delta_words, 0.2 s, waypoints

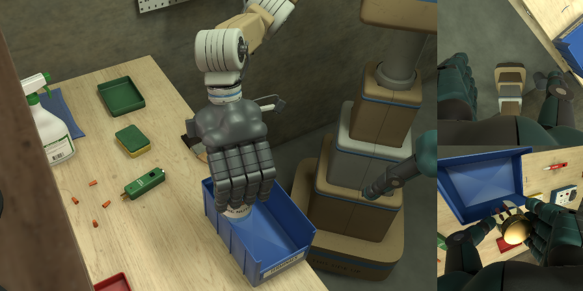R 28 645 498, 10 92 -38, 31 -39 -87, 58, tips 0 -44 180, 43 40 183, 14 40 183, -14 40 183, -43 39 183. L 380 625 444, 1 100 0, -96 0 28, 156, tips 0 97 180, 43 -93 183, 14 -93 183, -14 -93 183, -43 -93 183. Camera 865, 0 73 68, 100 0 0

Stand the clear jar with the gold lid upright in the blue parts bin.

R right 44 down 2 near 7 tipaway 1 ccw 7 tipright 1 close 15t500526494i500490498m500489498r500489498l500490498 L right 0
